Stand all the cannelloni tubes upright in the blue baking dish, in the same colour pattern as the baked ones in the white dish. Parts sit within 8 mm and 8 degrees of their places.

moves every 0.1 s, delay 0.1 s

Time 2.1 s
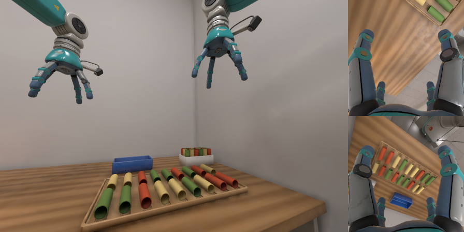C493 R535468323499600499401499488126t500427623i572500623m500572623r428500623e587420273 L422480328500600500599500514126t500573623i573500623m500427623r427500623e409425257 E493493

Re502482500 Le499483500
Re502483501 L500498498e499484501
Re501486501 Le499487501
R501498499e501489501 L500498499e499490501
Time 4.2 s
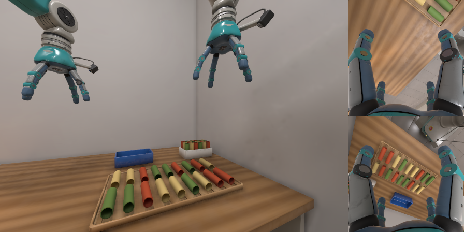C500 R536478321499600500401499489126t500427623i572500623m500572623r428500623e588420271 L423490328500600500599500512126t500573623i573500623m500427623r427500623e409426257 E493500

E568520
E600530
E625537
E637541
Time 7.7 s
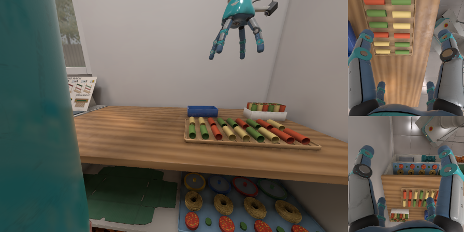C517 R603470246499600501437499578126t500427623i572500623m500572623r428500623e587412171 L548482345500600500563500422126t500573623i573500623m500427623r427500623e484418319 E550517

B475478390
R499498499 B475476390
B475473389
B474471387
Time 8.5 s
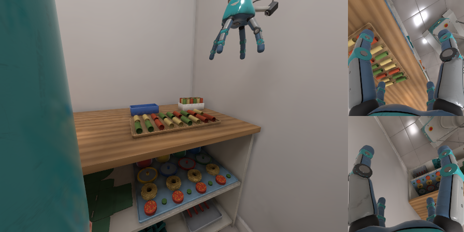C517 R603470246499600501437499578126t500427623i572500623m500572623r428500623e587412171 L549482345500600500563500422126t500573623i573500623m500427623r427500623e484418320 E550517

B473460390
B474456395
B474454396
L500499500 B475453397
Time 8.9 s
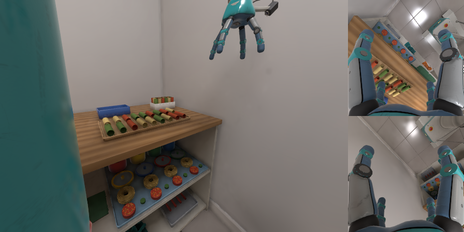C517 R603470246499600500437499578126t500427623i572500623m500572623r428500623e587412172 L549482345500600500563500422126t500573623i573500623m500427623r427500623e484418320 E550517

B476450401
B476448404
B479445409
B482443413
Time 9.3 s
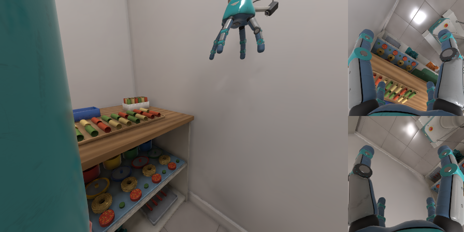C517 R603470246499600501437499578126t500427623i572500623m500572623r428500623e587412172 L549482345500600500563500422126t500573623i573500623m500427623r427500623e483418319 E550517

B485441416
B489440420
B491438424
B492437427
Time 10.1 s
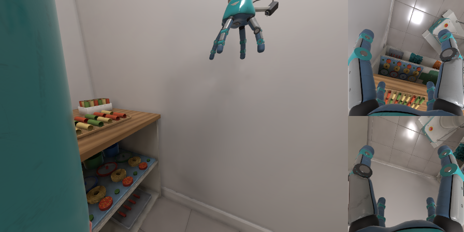C517 R603470246499600500437499578126t500427623i572500623m500572623r428500623e588412173 L549482345500600500563500422126t500573623i573500623m500427623r427500623e484418320 E550517

B500431465
L499499501500499500500 B501430483
R499499502
L496498500 B499428511
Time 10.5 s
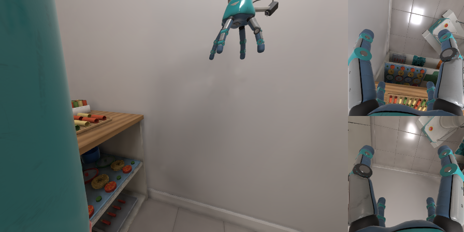C517 R603470246499600501437499578126t500427623i572500623m500572623r428500623e588412175 L548482345500600500564500423126t500573623i573500623m500427623r427500623e481418320 E550517

B489427522
B473431510
B462433513
L498497497 B453435525
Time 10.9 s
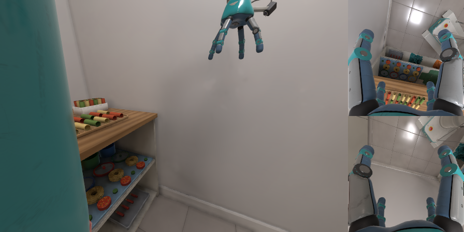C518 R603470246499600500437499578126t500427623i572500623m500572623r428500623e587412174 L548482345500600500564500423126t500573623i573500623m500427623r427500623e476417317 E550517

R498498500 B446437534
R499499501 L499499501 B440439541
L499498499 B436442545
R498498499 B436446543
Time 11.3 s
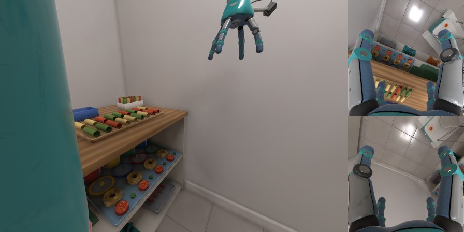C517 R603470246499600500437499578126t500427623i572500623m500572623r428500623e587412175 L548482345500600500564500423126t500573623i573500623m500427623r427500623e475418317 E550517

B439450542
B444453539
L501499500 B453456531
B462458522
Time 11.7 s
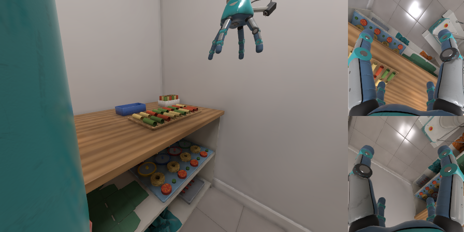C517 R603470247499600500437499578126t500427623i572500623m500572623r428500623e588412176 L548482345500600500564500423126t500573623i573500623m500427623r427500623e477418318 E550517

B474460510
R502500500 L502500501 B487461498
hold
L503500501
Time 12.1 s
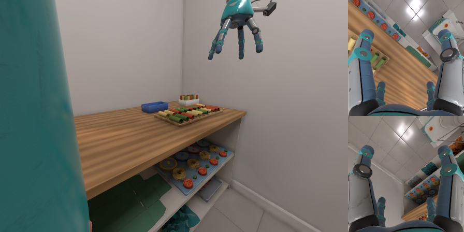C517 R603470246500600501437499578126t500427623i572500623m500572623r428500623e589412174 L548482345501600500564500423126t500573623i573500623m500427623r427500623e483418320 E550517

hold
L498498499
hold
hold
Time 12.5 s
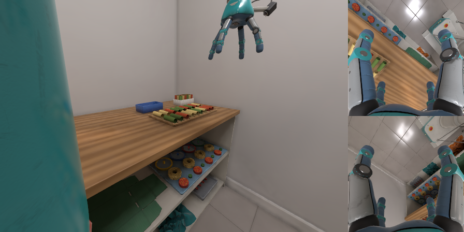C517 R603470246499600500437499578126t500427623i572500623m500572623r428500623e589412175 L548482345500600500564500423126t500573623i573500623m500427623r427500623e481418320 E550517

hold
hold
hold
hold
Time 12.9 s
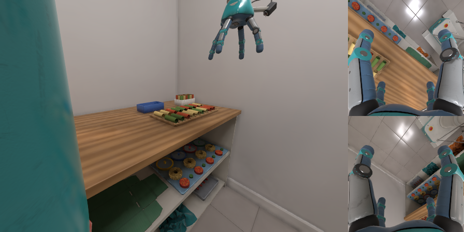C517 R603470246499600500437499578126t500427623i572500623m500572623r428500623e589412175 L548482345500600500564500423126t500573623i573500623m500427623r427500623e481418320 E550517

B504500502
B514500507
B529501511
B542501523
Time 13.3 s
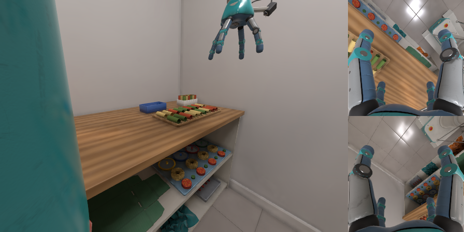C517 R603469246500600501437499578126t500427623i572500623m500572623r428500623e592412177 L548482345501600500564499423126t500573623i573500623m500427623r427500623e484418321 E550517

R504502504 L503502504 B551503540
L497500503 B557504543
R498498500 B558506538
B556507529
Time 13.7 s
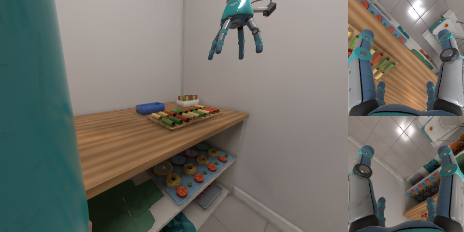C517 R603470247499600501437499578126t500427623i572500623m500572623r428500623e592412179 L548482345500600500564500423126t500573623i573500623m500427623r427500623e481418322 E550517

B550508519
B540508509
R497497496 L498496497 B527509495
B513510483
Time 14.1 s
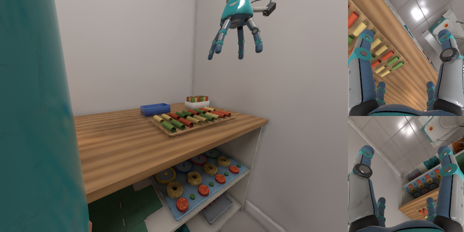C518 R603470247499600500437499578126t500427623i572500623m500572623r428500623e589412175 L548482345500600499564500423126t500573623i573500623m500427623r427500623e481418320 E550517

B510510481
B519509492
B531508492
B542507485
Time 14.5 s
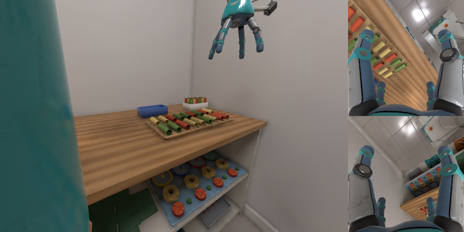C517 R603470246500600501437499578126t500427623i572500623m500572623r428500623e591412178 L548482345501600500564500423126t500573623i573500623m500427623r427500623e483418322 E550517

R503500500 B551506482
B557505481
L498498499 B560504481
B561503482
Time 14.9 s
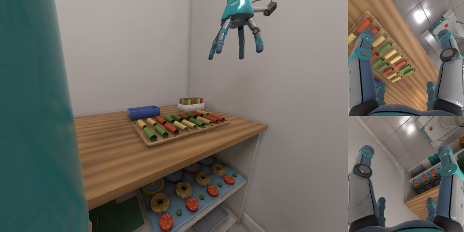C517 R603470246499600501437499578126t500427623i572500623m500572623r428500623e592412177 L548482345500600500564500423126t500573623i573500623m500427623r427500623e484418322 E550517

B557503483
B549502483
B539502484
B526502485
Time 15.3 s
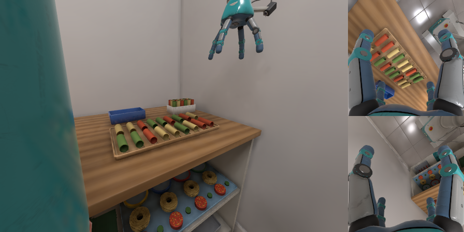C518 R603470247499600500437499578126t500427623i572500623m500572623r428500623e590412176 L548482345500600500564500423126t500573623i573500623m500427623r427500623e482418320 E550517

B512501486
hold
hold
hold
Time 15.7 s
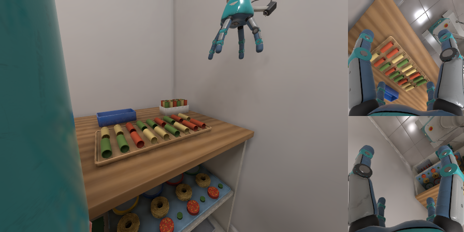C517 R603470246499600501437499578126t500427623i572500623m500572623r428500623e589412175 L548482345500600500564500423126t500573623i573500623m500427623r427500623e481418320 E550517

hold
hold
hold
hold
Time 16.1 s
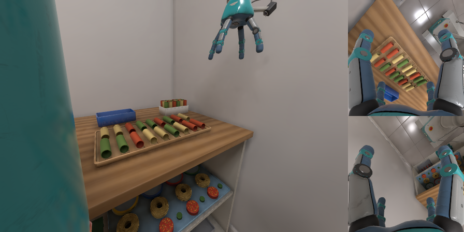C517 R603470246499600500437499578126t500427623i572500623m500572623r428500623e589412175 L548482345500600500564500423126t500573623i573500623m500427623r427500623e481418320 E550517

hold
B500500500
Li503500499r497500499
Li511500495r489500495
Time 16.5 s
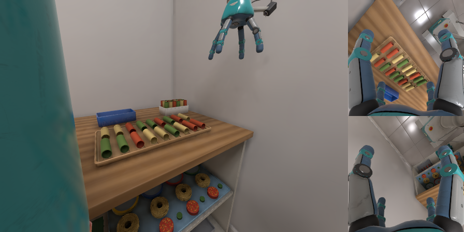C517 R603470246499600500437499578126t500427623i572500623m500572623r428500623e589412175 L548482345500600500564500423126t500573623i573500623m500427623r427500623e481418320 E550517

Li515500492r485500492
Li518500488r482500488
Li513500490r487500490
Li509500493r491500493
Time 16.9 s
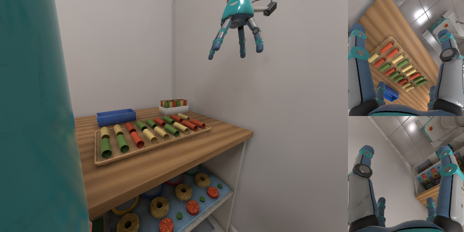C517 R603470246499600500437499578126t500427623i572500623m500572623r428500623e589412175 L548482345500600500564500423126t500573623i589500615m500427623r411500615e481418320 E550517

Li506500495r494500495
hold
L499498500t500497500m500503500
L495497504503500498500t500488500m500512500e492500504
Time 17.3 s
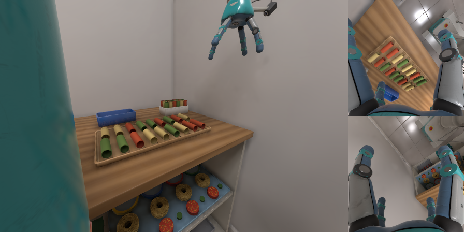C517 R603470246499600500437499578126t500427623i572500623m500572623r428500623e589412175 L548482345500600500564500423126t500573623i596500609m500427623r404500609e481418320 E550517

L490497511506499496500t500488500m500512500e481499508
L482495520511499494500t500489500m500511500e469500513
L476494527515499492500t500493500m500511500e458503516
L473494530516499490500t500495500m500511500e453507516
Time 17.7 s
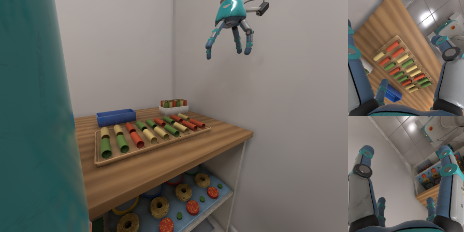C517 R603470246499600501437499578126t500427623i572500623m500572623r428500623e589412175 L543481352507599512565505424105t500559623i596500608m500441623r404500608e468418325 E550517

L474494529516498491500t500495500m500511500e456510515
L481494522512499493500t500495500m500511500e467511512
L488496514508500495500t500493500m500511500e479510509
L494498507t500492500m500512500e489507505
